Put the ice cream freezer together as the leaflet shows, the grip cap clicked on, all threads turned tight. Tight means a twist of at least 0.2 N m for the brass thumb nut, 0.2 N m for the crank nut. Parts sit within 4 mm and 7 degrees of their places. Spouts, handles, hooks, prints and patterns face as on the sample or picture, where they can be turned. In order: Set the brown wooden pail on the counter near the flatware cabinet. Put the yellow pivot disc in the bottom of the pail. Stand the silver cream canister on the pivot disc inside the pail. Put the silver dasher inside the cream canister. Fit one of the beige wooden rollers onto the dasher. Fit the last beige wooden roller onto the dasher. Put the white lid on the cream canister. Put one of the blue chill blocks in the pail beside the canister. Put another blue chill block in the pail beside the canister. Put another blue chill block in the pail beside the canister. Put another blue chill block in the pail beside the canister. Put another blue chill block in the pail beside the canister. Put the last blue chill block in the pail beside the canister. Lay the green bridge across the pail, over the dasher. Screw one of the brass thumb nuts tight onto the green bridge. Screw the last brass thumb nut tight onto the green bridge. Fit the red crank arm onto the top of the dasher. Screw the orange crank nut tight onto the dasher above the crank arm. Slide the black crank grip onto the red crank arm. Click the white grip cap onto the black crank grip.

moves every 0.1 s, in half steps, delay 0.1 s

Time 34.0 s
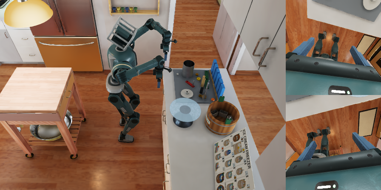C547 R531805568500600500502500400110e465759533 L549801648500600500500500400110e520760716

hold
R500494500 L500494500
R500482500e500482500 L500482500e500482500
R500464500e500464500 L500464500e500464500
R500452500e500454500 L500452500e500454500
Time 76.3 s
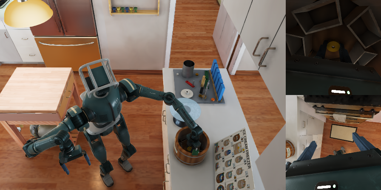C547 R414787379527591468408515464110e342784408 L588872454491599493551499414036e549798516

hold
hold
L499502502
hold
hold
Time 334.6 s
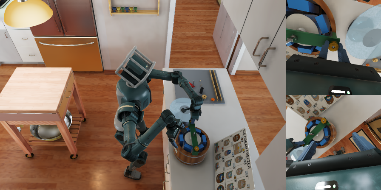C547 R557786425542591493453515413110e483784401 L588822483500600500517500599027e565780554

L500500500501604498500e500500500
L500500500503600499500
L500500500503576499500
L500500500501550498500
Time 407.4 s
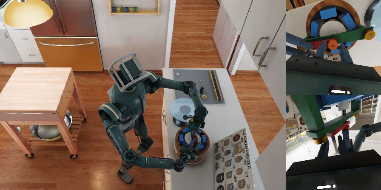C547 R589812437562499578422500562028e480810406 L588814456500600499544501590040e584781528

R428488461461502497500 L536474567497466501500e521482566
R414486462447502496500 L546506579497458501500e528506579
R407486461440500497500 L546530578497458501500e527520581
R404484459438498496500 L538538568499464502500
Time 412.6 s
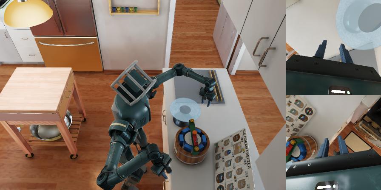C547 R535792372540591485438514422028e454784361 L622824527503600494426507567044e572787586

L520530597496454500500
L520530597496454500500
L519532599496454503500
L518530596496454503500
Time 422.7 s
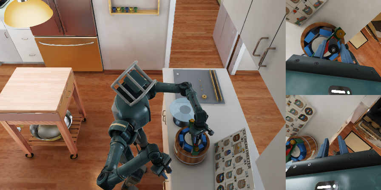C547 R535792372540591485438514423028e454785361 L588809436506599488413500450042e575772515

hold
L500482500
L503462504
L509438516500498500500
L517428536500496500500
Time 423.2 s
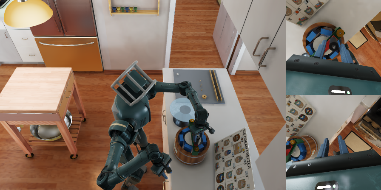C547 R535792372540591485438514423028e454785361 L588804437506599489413500450042e575770515

L530456562500494500500
L541500584500494500500e525500575
L543536587502494501500e530518587
L539552578502494501500e528528579
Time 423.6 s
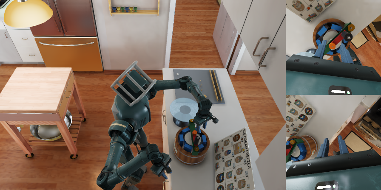C547 R535792372540591485438514423028e454785361 L595798451507599489415500447042e577767525

L523552549e519528553
L513540526500496500500
L504520509
hold
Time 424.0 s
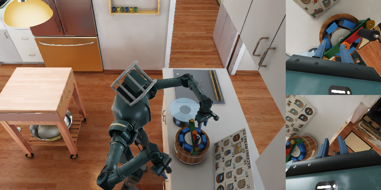C547 R535792372540591485438514423028e454785361 L600807461507599489417500444042e581772537

hold
hold
B499503507
B497508520
L501500503 B495514535
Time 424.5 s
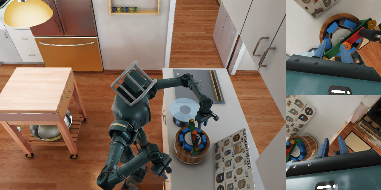C547 R535792372540591486439515422028e455785362 L600807461507599489418500443042e581772539

B494519548
B492523560
B491525567
B490527572
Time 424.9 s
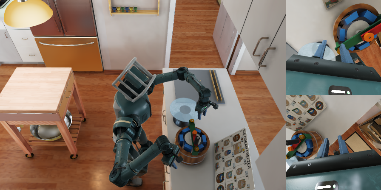C547 R552792390541591491450514415028e473785368 L604808487508599490426500433042e574772561

B489528574
B489527573
B490526569
B492523561
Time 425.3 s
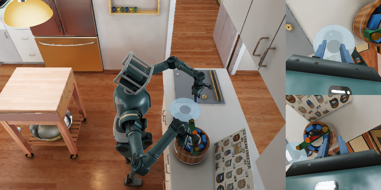C547 R572792422542591500470514406028e500785383 L602808528510599492442500418042e557772593

B493519551
B495514539
B497510526
B499504512
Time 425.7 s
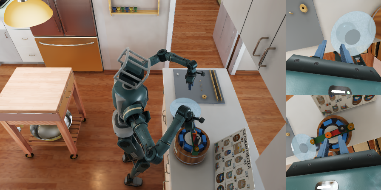C547 R582792447541591507485514402028e517785397 L595807556511599494456499410042e540772614

hold
hold
hold
hold
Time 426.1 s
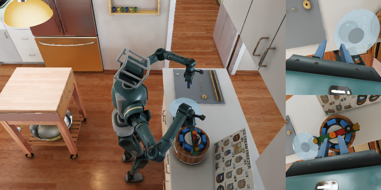C547 R583792450541591508487514402028e520785399 L594807559511599494458500409042e538772616

hold
hold
hold
L499502515
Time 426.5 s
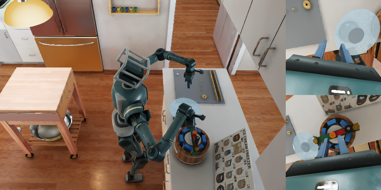C547 R583792450541591508487514402028e520785399 L594807559511599494458500409042e538772616

L498508533500498500500
L497520560500496500500
L496534582500494500500
L497542594500492500500
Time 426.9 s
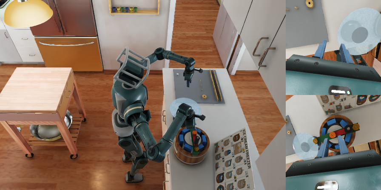C547 R583792450541591508487514402028e520785399 L593809566512599495459500409042e536774622

L495546597501492503500e462524561
L496546596501494503500e458522557
L496546596500494500494
L494548595500492500500
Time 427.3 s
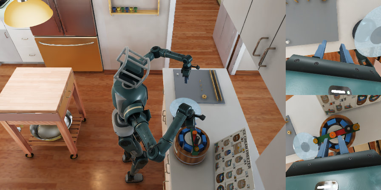C547 R583792450541591508487514402028e519785399 L593819587511599495464499407042e528780635

L495548597500492500500
L495550597502494501500
L496548596502494501500
L495548593500492500500e464518528
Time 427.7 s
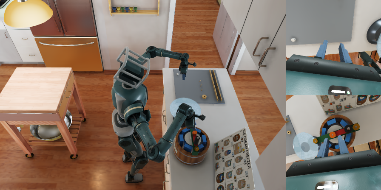C547 R583792450541591508487514402028e520785399 L592829608511599496469499405036e519787644

L495548593500492500500e466516525
L496548596502494501500e471518520
L495550593502494501500e475518516
L495552593500494500500
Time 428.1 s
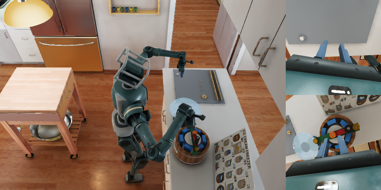C547 R583792450541591508487514402028e520785399 L591840628511599496474499403036e512791650

L495552593500492500500
L495550593500492500500
L495554593502494501500
L497554585502494501500
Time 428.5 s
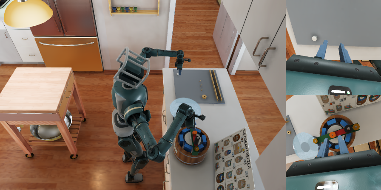C547 R583792450541591508487514402028e520785399 L590851648511599496479499402036e509796652

L496556578502494501500
L497546555
L499530531501498498500
L500516513
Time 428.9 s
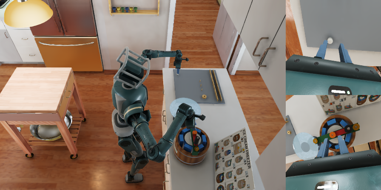C547 R583792450541591508487514402028e520785399 L589862664510599497483499402036e510800651

hold
hold
hold
hold
L500508500
